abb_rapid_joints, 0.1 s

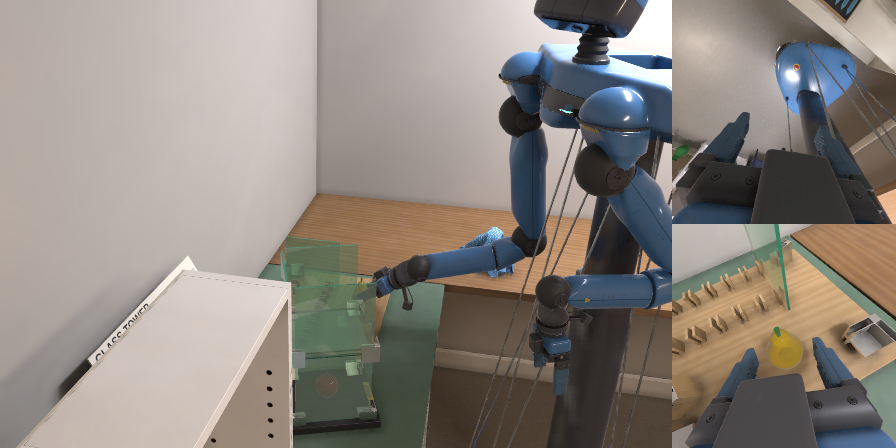R joints 8 -17 96 -41 -39 55, 449 -363 46, 61 -51 -61, -64 -77 0, 78. L joints 1 -50 143 0 -100 -1, 118 216 137, -12 0 -99, 0 -100 0, 94. Torso joints 806. Base. Camera 790 1392 1060, -13 -91 -40, -99 13 2
T_ROB_R: MoveAbsJ [8.4,-16.7,95.6,-41.1,-38.8,54.6], vmax, fine, tool0;
T_ROB_R: g_MoveTo 78.4;
T_ROB_L: MoveAbsJ [1.0,-50.2,143.3,0.0,-99.8,-0.7], vmax, fine, tool0;
T_ROB_L: g_MoveTo 94.0;
Set_torso [805.6];
Set_base [0.0,0.0,0.0];

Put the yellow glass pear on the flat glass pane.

T_ROB_R: MoveAbsJ [10.1,-14.3,91.5,-41.2,-36.5,54.3], vmax, fine, tool0;
T_ROB_L: MoveAbsJ [1.0,-50.2,143.3,0.0,-99.9,-0.7], vmax, fine, tool0;
Set_base [-0.2,0.0,0.0];
